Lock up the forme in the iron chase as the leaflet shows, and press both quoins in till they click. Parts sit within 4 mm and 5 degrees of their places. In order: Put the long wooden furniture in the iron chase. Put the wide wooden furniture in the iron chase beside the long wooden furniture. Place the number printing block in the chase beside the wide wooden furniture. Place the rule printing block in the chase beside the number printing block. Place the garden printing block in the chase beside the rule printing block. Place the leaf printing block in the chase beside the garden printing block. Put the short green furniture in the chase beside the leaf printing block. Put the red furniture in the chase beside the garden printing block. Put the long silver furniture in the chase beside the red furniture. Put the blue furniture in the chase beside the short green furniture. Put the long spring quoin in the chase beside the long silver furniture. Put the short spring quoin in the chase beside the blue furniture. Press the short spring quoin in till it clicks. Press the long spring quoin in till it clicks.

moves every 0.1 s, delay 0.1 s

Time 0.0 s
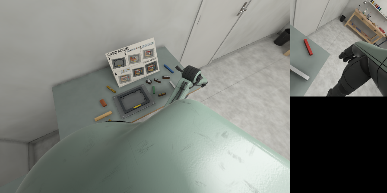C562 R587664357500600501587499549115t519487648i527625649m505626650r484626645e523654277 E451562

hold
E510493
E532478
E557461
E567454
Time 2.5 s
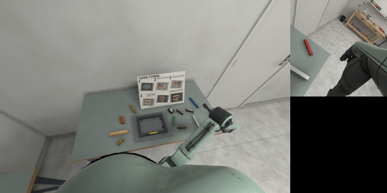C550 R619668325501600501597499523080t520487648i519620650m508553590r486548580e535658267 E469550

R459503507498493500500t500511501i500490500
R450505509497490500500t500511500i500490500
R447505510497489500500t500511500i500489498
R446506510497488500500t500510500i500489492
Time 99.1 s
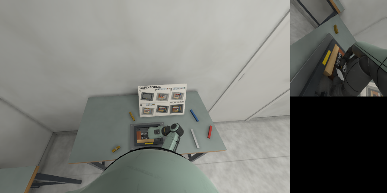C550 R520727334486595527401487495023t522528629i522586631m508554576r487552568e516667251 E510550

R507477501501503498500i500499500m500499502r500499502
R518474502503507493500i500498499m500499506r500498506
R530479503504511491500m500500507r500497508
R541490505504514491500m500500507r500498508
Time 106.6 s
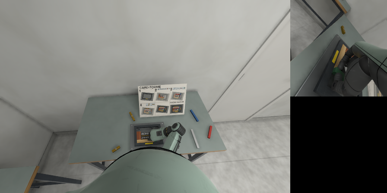C550 R526728328494598519400495492004t522539628i524569631m508554575r487551567e516667251 E510550

hold
Rt500499500i500501500
Rt500499500i500501500
Rt500496500i499506500m500499505r500498504
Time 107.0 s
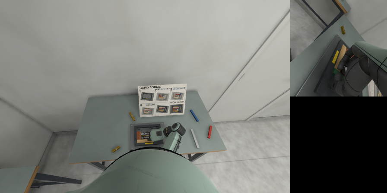C550 R526728328493598519400495492005t522538628i524570631m508554575r487551567e516667251 E510550

Rt500495500i499507500m500499507r500497507
Rt500497500m500501508r500497508
Rt501500500m500500507r500499507
Rm499500507r500500505
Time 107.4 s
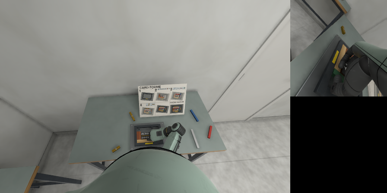C550 R526728328494598519400495492013t522533628i523577631m508553582r487548574e516667251 E510550

Rt500501500r500501504
R500498500
R501491500
R503483501m500500501
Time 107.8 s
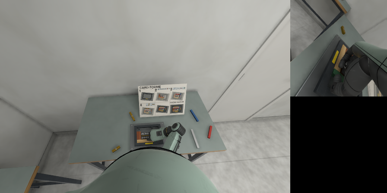C550 R526727328494598519400495492012t522534628i523578631m508553589r487549579e516667251 E510550

R513475501502502498500
R524471502505504496500
R535475503507506495500
R544481504507507493500
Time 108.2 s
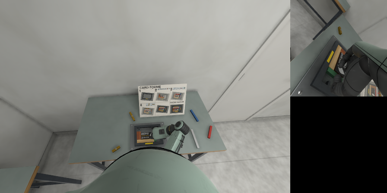C550 R534716329498597525400499496012t522534628i523578631m508553589r487549579e517667251 E510550

R547485505506507492500
R547486505505508492500
R547486505504509492500
R547486505503509493500
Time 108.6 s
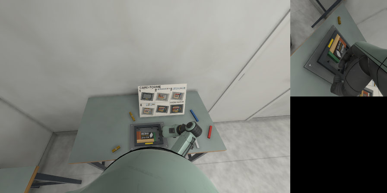C550 R552709332510594532401508507012t522534628i523578631m508553589r487549579e521666253 E510550

R548485506503508494500
R548485506502508495500
R548486506502509496500
R548486506501509497500
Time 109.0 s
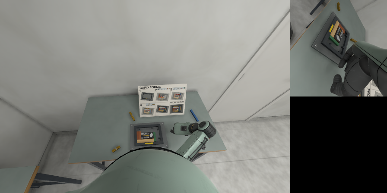C550 R577702335523591535404516522012t522534628i523578631m508553589r487549579e532664260 E510550

R549486506501508499500
R549487506501507500500
R549488506501507500500
R549489506501507500500
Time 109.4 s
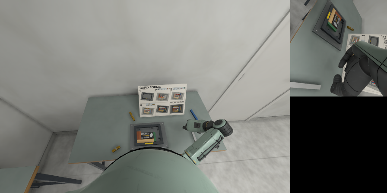C550 R599696338527590533407516533012t522534628i523578631m508553589r487549579e546658266 E510550

R550491506502506501500
R550493506502505501500
R550495506502505501500
R549498506502505501500
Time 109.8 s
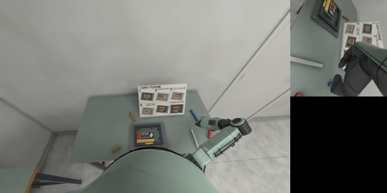C550 R618693340528590533409513540012t522534628i523578631m508553589r487549579e559651270 E510550

R544501505501504501500
R537503504501503500500
R526505503501502500500
R516505502501502500500
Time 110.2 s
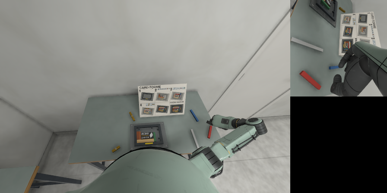C550 R637693343528590533412510546012t522534628i523578631m508553589r487549579e574638275 E510550

R508503501
hold
R499500501500500499500
hold
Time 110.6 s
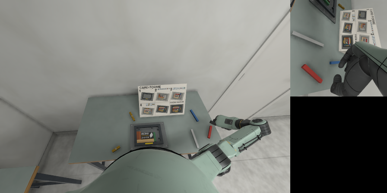C550 R642695343528590533413509548012t522534628i523578631m508553589r487549579e579633276 E510550

hold
R500500500
R500502500
R500507500e500507500
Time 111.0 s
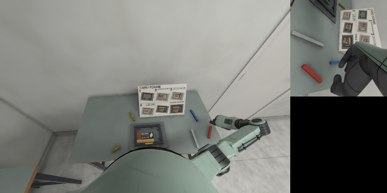C550 R642695343528590533413510548012t522534628i523578631m508553589r487549579e578634276 E510550

R500514500e500516500
R500521500e500521500
R500525500e500521500
R500524500e500520500
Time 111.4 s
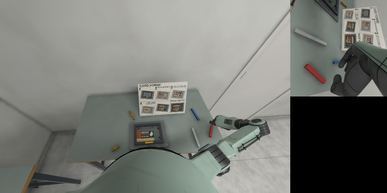C550 R642696343528590533413510548012t522534628i523578631m508553589r487549579e578632276 E510550

R500522500e500520500
R499520500e500521500
R499520500e499521500
R500520500e500520500
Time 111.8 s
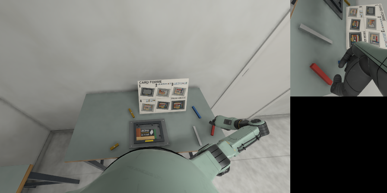C550 R642696343528590533413510548012t522534628i523578631m508553589r487549579e578634276 E510550

R500520500e500520500
R500519500e500521500
R500516500e499522500
R500511500e499518500
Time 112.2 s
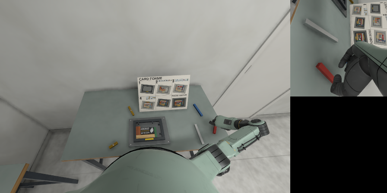C550 R642696343528590533413510548012t522534628i523578631m508553589r487549579e578632276 E510550

hold
R500500500
hold
hold
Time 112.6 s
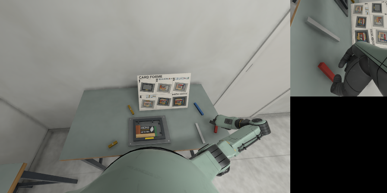C550 R642695343528590533413510548012t522534628i523578631m508553589r487549579e578634276 E510550

hold
R501508501
R502516502499499500500
R501518502
R501517501
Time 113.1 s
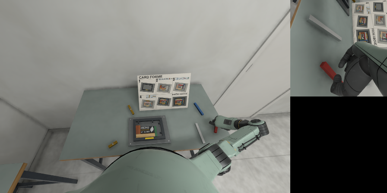C550 R643698344528590533412510547012t522534628i523578631m508553589r487549579e580632277 E510550

R500514500
R500510500
R500505500
hold
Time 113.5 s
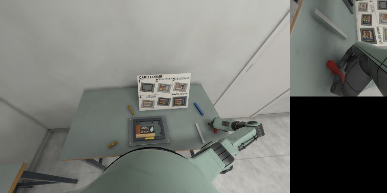C550 R643705344528590533412510547012t522534628i523578631m508553589r487549579e581630277 E510550

hold
Rt500503500i500496499
Rt500505500i501494499
Ri501495500
Ri500495500
